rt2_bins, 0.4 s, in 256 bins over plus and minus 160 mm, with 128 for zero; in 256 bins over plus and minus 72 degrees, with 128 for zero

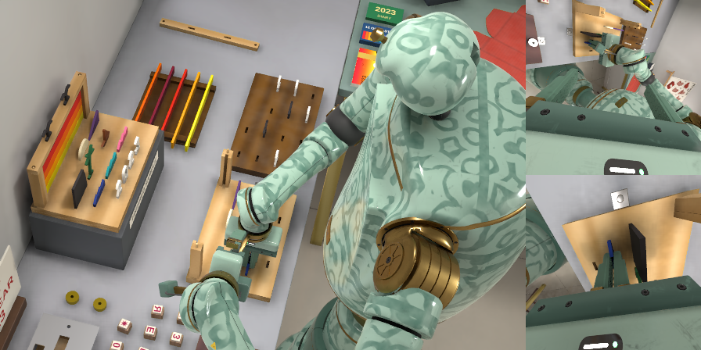R 288 -45 24, 0 0 -100, 100 -9 0, 4. L 313 140 298, -9 -77 -64, -7 -63 77, 110. Base. Camera 269 944 1628, 1 -61 -80, -99 -13 9

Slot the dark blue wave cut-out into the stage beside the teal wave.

0 128 128 121 128 128 128 255 128 128 128 128 128 128 0 128 128 128
